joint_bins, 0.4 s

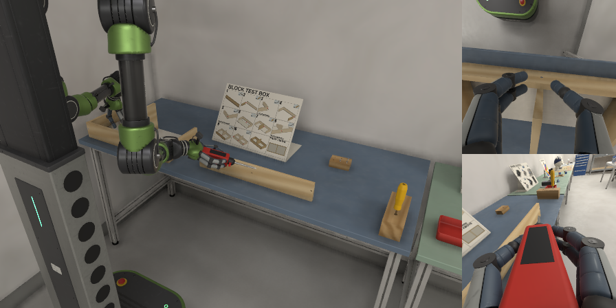R joints -30 -20 90 -91 -55 -149, 412 -285 170, 37 -88 -30, -93 -37 -5, 35, tips 0 -26 144, 12 26 146, -12 26 146. L joints 8 1 93 -36 -89 -99, 466 331 140, 0 -7 -100, 1 100 -7, 36, tips 0 27 146, 12 -26 146, -12 -26 147. Torso joints 772. Base. Camera -629 -934 905, 74 44 -50, 51 -86 -1

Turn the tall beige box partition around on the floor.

128 128 128 128 128 128 40 128 128 128 128 128 128 128 128 128 126 157 87 127 137 137 73 128 128 128 128 128 128 128 128 128 128 128 128 128
